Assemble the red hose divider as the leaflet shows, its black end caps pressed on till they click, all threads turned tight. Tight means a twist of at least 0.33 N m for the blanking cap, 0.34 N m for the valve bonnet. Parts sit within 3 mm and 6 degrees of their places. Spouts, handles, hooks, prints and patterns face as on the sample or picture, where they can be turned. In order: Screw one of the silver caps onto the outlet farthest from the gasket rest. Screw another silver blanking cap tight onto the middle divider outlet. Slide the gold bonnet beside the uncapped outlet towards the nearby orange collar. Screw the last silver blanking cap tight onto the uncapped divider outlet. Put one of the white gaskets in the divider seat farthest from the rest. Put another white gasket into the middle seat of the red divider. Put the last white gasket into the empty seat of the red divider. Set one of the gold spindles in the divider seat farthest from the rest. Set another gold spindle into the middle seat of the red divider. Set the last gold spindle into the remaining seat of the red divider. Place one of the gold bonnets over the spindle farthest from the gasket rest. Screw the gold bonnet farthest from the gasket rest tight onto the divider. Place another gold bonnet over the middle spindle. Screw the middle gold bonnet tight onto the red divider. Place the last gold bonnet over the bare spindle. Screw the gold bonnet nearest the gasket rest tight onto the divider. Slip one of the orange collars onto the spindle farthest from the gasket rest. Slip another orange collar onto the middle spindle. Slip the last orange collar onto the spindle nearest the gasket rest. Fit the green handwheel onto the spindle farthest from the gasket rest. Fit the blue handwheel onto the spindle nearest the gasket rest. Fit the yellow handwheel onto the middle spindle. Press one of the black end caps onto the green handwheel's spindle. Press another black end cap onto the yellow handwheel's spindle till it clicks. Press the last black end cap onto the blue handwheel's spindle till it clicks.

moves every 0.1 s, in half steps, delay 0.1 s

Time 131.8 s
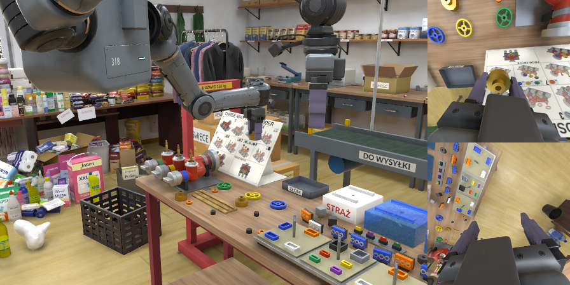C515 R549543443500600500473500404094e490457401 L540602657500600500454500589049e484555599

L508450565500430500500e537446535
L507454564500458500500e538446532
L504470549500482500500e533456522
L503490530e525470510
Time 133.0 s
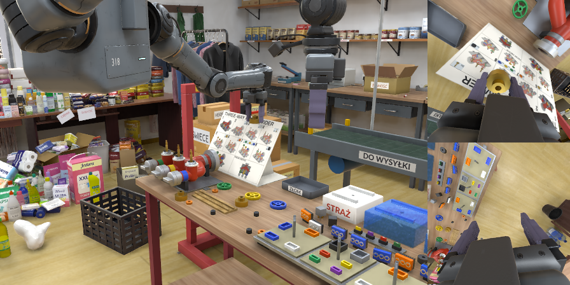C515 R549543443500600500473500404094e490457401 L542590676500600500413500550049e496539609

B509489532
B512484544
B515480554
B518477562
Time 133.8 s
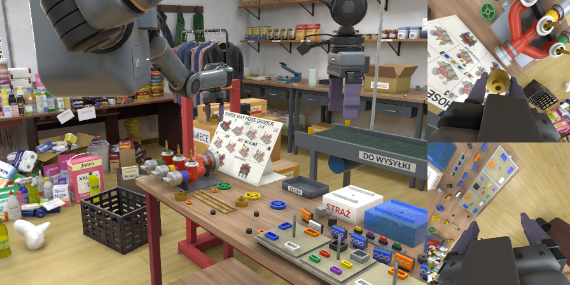C515 R569543464500600500503500400094e525457407 L493590684500600500403500522049e469539607

B519476567
B517479561
B515482553
B512485542
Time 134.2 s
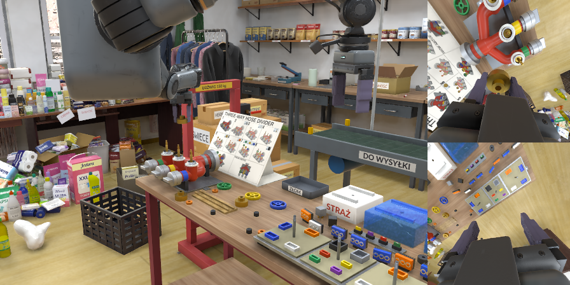C515 R578543482500600500524500403094e548457417 L458590682500600500400500501049e451539601

B508489530
B504494517
hold
hold
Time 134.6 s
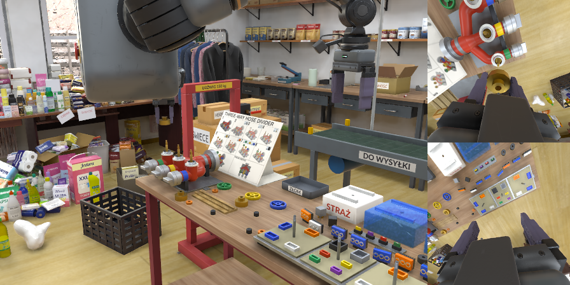C515 R582543492500600500534500406094e558457424 L442590678500600500400500491049e443539597

hold
hold
L500510500
L502522499
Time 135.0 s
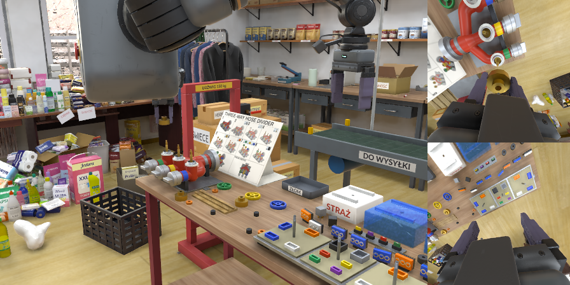C515 R581543492500600500533500406094e558457424 L442590678500600500400500491049e443539597

L504534498
L504540500
L503542501
L503542501
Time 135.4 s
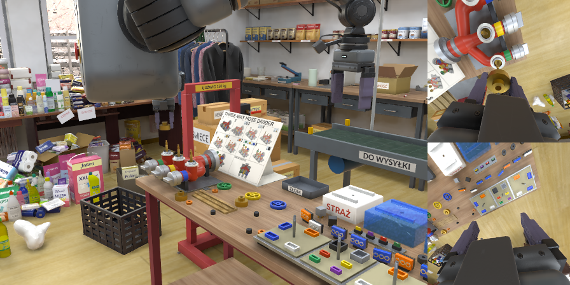C515 R581543492500600500534500406094e558457423 L443597678500600500400500491049e447540596

L504542500
L504542500
L500542500
L500542500
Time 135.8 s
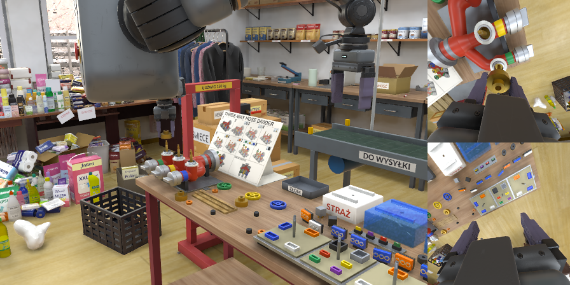C515 R581543492500600500534500406094e558457423 L444607678500600500400500491049e450540596

L501542502
L501542502
L500538500
L500532500
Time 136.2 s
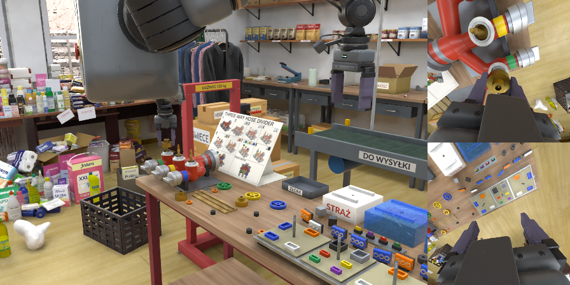C515 R581543492500600500534500406094e558457423 L444617678500600500400500491049e451539596

L501522502
L501514502
L500510500
hold
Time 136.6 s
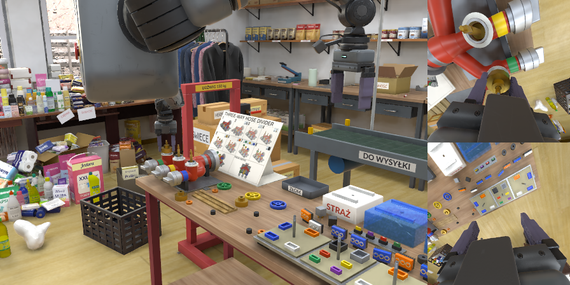C515 R581543492500600500534500406094e558457423 L443623678500600500400500491049e450537597

hold
L500504500500534500500
L500504500500568500500e492532479
L500504500500590500500
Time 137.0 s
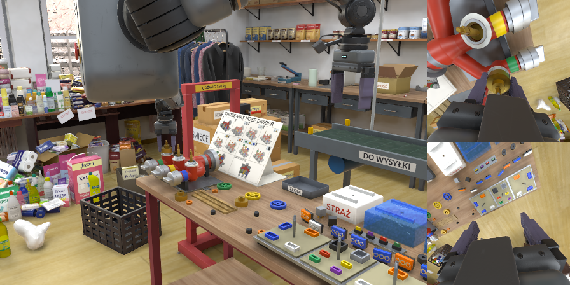C515 R581543492500600500534500406094e558457423 L443623678500600500400500502049e450538597

L502504499500604500500
L502504499500608500500
L502504499500610500500
L502504499500610500500
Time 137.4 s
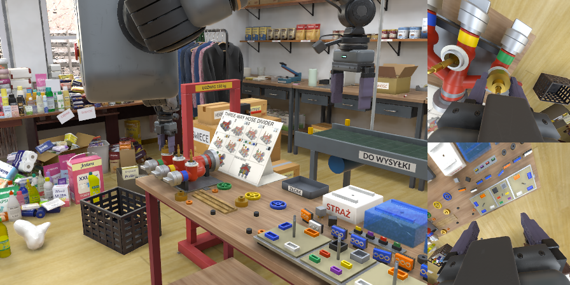C515 R581543492500600500534500406094e558458424 L443623678500600500427500569049e447545592

L502504499500610500500
L502504499500608500500
L504504498500610500500
L504504498500610500500e474496502
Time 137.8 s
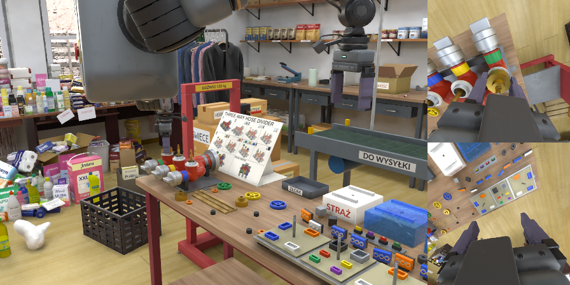C515 R581543492500600500534500406094e558458424 L443623678500600500502500600049e442548590

L503502496500608500500
L503502496500610500500
L503502496500610500500
L503502496500610500500
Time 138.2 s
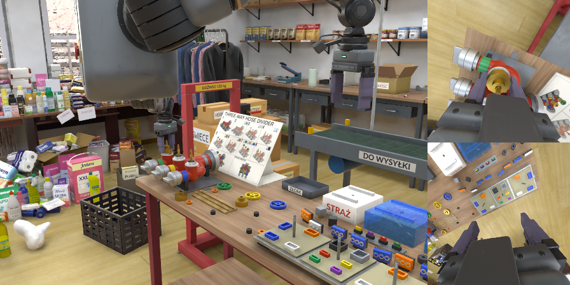C515 R581543492500600500534500406094e558457424 L443623678500600500575500566049e437547591

L503502496500610500500
L503502496500608500500
L503502496500608500500
L502502495500610500500
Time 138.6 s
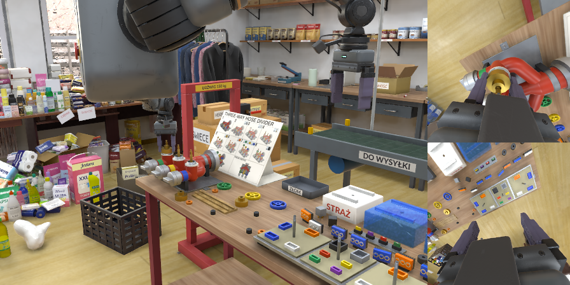C515 R581543492500600500534500406094e558457423 L443623679500600500599500489049e433540596

L500502496500604500500
L500502496500578500500
L500502496500550500500
L500502496500538500500
